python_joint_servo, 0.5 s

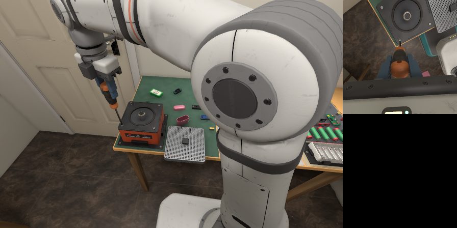R joints -55 12 85 0 83 -103, 344 404 268, 0 0 -100, -37 -93 0, 31. Torso joints 352. Base. Head 8 48. Camera 1 161 579, 66 9 -74, 14 -99 0
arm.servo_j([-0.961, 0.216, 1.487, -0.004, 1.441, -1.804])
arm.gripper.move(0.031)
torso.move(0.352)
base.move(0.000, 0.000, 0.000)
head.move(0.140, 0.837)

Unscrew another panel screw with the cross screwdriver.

arm.servo_j([-0.960, 0.212, 1.474, -0.001, 1.452, -1.070])
arm.gripper.move(0.022)
